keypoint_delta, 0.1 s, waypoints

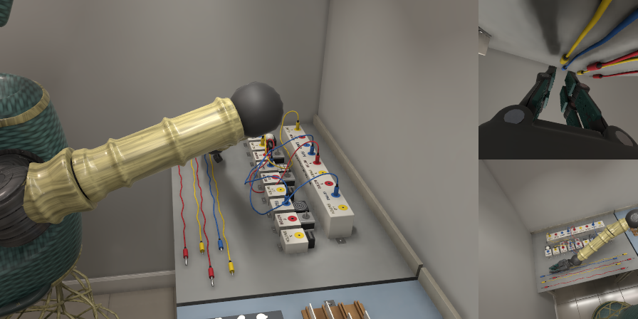R -107 755 1450, -13 40 91, -99 -1 -14, 20. Base. Camera 810, 0 51 86, 100 -1 0

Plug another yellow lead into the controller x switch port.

R502520508504500501496500499 B501500500
